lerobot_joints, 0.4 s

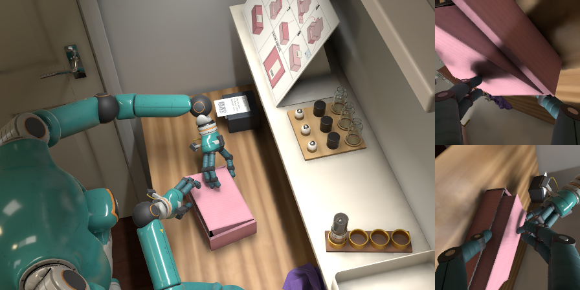R joints 45 20 -61 119 4 -77 49, 409 93 114, 64 45 -62, 49 37 79, 53, tips 0 -36 146, 12 34 147, -12 34 147. L joints 50 43 -36 72 100 -72 -119, 528 136 82, 0 -73 -69, 73 47 -50, 84, tips 0 51 145, 12 -50 147, -12 -50 147. Torso joints 481. Base. Camera 218 -876 1595, 18 59 -79, 93 -36 -6
{"right_j1.pos": 45.2, "right_j2.pos": 20.5, "right_j3.pos": -61.3, "right_j4.pos": 119.3, "right_j5.pos": 4.2, "right_j6.pos": -76.7, "right_j7.pos": 49.1, "right_grip.pos": 42, "right_thumb_x.pos": 0.0, "right_thumb_y.pos": -35.5, "right_thumb_z.pos": 145.6, "right_index_x.pos": 11.5, "right_index_y.pos": 34.5, "right_index_z.pos": 146.9, "right_middle_x.pos": -11.5, "right_middle_y.pos": 34.1, "right_middle_z.pos": 146.8, "left_j1.pos": 50.4, "left_j2.pos": 42.8, "left_j3.pos": -35.6, "left_j4.pos": 71.5, "left_j5.pos": 100.3, "left_j6.pos": -72.3, "left_j7.pos": -118.9, "left_grip.pos": 67, "left_thumb_x.pos": 0.0, "left_thumb_y.pos": 50.9, "left_thumb_z.pos": 145.2, "left_index_x.pos": 11.5, "left_index_y.pos": -50.5, "left_index_z.pos": 146.9, "left_middle_x.pos": -11.5, "left_middle_y.pos": -50.3, "left_middle_z.pos": 146.9, "t1.pos": 480.5, "forward.pos": 0.0, "left.pos": 0.0, "turn_left.pos": 0.0}

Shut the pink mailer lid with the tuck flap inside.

{"right_j1.pos": 43.3, "right_j2.pos": 26.6, "right_j3.pos": -60.1, "right_j4.pos": 120.4, "right_j5.pos": 10.5, "right_j6.pos": -74.2, "right_j7.pos": 46.5, "right_grip.pos": 43, "right_thumb_x.pos": 0.0, "right_thumb_y.pos": -35.8, "right_thumb_z.pos": 145.7, "right_index_x.pos": 11.5, "right_index_y.pos": 34.8, "right_index_z.pos": 147.0, "right_middle_x.pos": -11.5, "right_middle_y.pos": 34.8, "right_middle_z.pos": 146.8, "left_j1.pos": 50.3, "left_j2.pos": 42.7, "left_j3.pos": -35.8, "left_j4.pos": 71.7, "left_j5.pos": 99.9, "left_j6.pos": -72.0, "left_j7.pos": -119.0, "left_grip.pos": 66, "left_thumb_x.pos": 0.0, "left_thumb_y.pos": 50.5, "left_thumb_z.pos": 145.3, "left_index_x.pos": 11.5, "left_index_y.pos": -48.7, "left_index_z.pos": 147.3, "left_middle_x.pos": -11.5, "left_middle_y.pos": -50.9, "left_middle_z.pos": 146.1, "t1.pos": 480.8, "forward.pos": 0.0, "left.pos": -0.1, "turn_left.pos": 0.0}
